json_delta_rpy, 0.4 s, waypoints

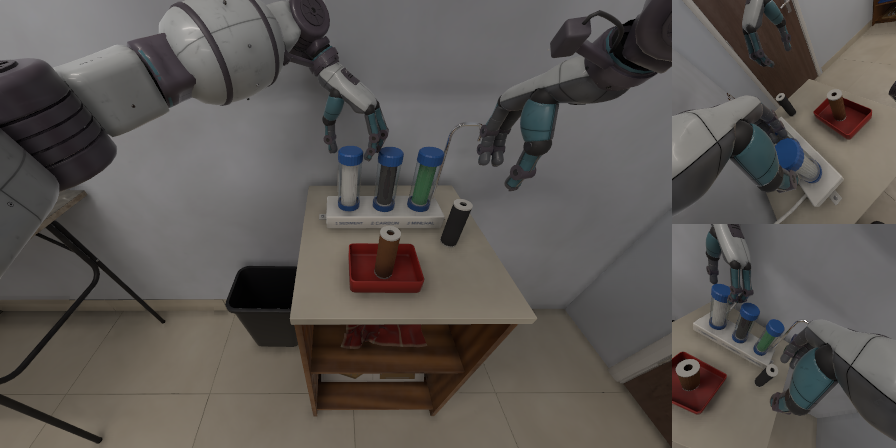R 633 -307 255, 0 1 -100, 100 -6 0, 59, tips 21 18 153, 30 97 154, 6 97 155. L 826 -76 206, -1 2 -100, 35 94 2, 65, tips 21 -15 153, 30 -101 155, 5 -100 155. Base. Camera 262 -5 461, 76 -5 -65, -6 -100 0

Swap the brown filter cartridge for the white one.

{"right": {"position": {"x": -0.3, "y": -0.2, "z": 0.1}, "rotation": {"roll": -0.1, "pitch": 0.0, "yaw": 0.0}, "grip": 0.50, "thumb": {"thumb_x": 0.4, "thumb_y": 0.4, "thumb_z": 0.0}, "index": {"index_x": 0.0, "index_y": 0.1, "index_z": 0.0}, "middle": {"middle_x": 0.3, "middle_y": -0.3, "middle_z": -0.1}}, "left": {"position": {"x": -0.7, "y": -0.4, "z": 1.2}, "rotation": {"roll": -1.0, "pitch": -0.1, "yaw": 41.6}, "thumb": {"thumb_x": 0.1, "thumb_y": 0.5, "thumb_z": -0.1}, "index": {"index_x": 0.0, "index_y": 0.2, "index_z": 0.0}, "middle": {"middle_x": 0.0, "middle_y": -0.5, "middle_z": 0.0}}}
